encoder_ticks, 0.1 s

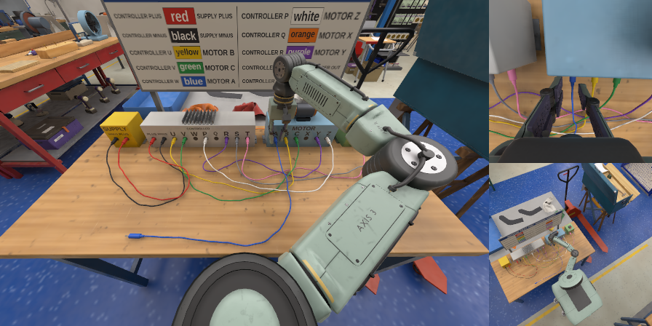R joints 60 104 -80 89 103 -99 30, 755 -125 86, 2 0 -100, 4 -100 0, 28. Torso joints 587. Base. Head 0 46. Camera 236 0 477, 69 0 -72, 0 -100 0
2727,3231,1143,3061,3223,920,2387,28,587,0,0,2048,2049,2574

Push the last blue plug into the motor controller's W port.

2740,3252,1177,3126,3259,906,2382,28,586,0,0,2048,2051,2573
